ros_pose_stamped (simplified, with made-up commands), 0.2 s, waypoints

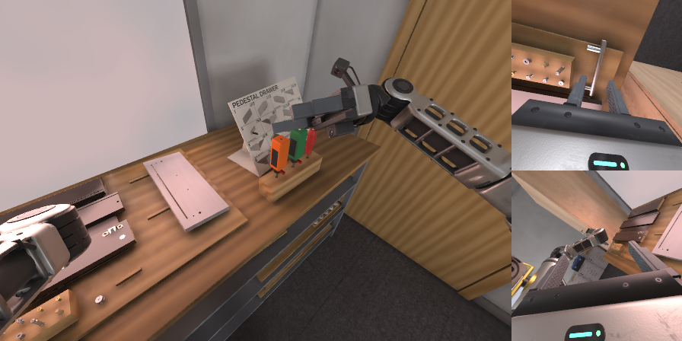R 429 -93 380, -15 98 -8, 77 7 -64, 110. L 173 541 85, 0 0 -100, -57 82 0, 37. Base. Camera 124 -9 540, 75 -8 -66, -10 -99 0
right_pose: {position: {x: 0.4291, y: -0.0932, z: 0.3796}, orientation: {x: -0.638, y: -0.363, z: -0.240, w: 0.635}}
right_gripper: {position: 0.1097}
left_pose: {position: {x: 0.1726, y: 0.5409, z: 0.0850}, orientation: {x: 0.296, y: -0.955, z: -0.001, w: 0.001}}
left_gripper: {position: 0.0368}
base: {forward: 0.0000, left: 0.0000, turn_left: 0.000}

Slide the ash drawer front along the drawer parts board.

right_pose: {position: {x: 0.4291, y: -0.0932, z: 0.3796}, orientation: {x: -0.639, y: -0.363, z: -0.240, w: 0.635}}
right_gripper: {position: 0.1100}
left_pose: {position: {x: 0.1726, y: 0.5409, z: 0.0848}, orientation: {x: 0.296, y: -0.955, z: -0.002, w: 0.001}}
base: {forward: 0.0000, left: 0.0000, turn_left: 0.028}
